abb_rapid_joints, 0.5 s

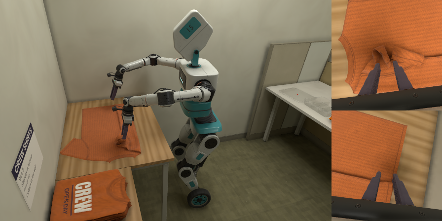R joints 88 42 -93 69 -97 65 15, 661 -299 884, 36 5 -93, 23 -97 3, 34. L joints 103 29 -122 86 -87 60 63, 567 184 847, 20 3 -98, 14 -99 0, 37. Torso joints 338. Base. Camera 496 1398 1771, -14 -84 -52, -99 16 2
T_ROB_R: MoveAbsJ [87.8,41.6,-93.4,68.9,-97.1,65.0,15.4], vmax, fine, tool0;
T_ROB_R: g_MoveTo 33.5;
T_ROB_L: MoveAbsJ [103.4,29.3,-121.9,85.9,-86.8,60.4,63.3], vmax, fine, tool0;
T_ROB_L: g_MoveTo 36.9;
Set_torso [337.7];
Set_base [0.0,0.0,0.0];

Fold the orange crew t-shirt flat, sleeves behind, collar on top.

T_ROB_R: MoveAbsJ [87.8,41.6,-93.1,69.3,-98.0,64.6,21.9], vmax, fine, tool0;
Set_base [0.1,0.0,0.0];
